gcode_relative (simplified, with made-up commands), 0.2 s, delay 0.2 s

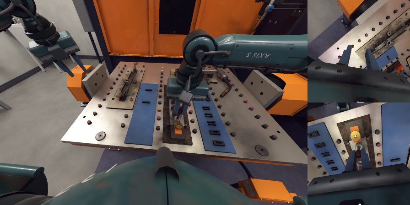R 360 -66 100, -1 0 -100, 1 100 0, 14. L 457 341 187, 27 0 -96, 63 -76 18, 38. Base. Head 5 45. Camera 110 7 383, 70 6 -71, 9 -100 0

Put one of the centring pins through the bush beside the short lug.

T1 G91 G1 X0.6 Y0.1 Z-4.9 A0.0 B0.0 C0.0 S0.0
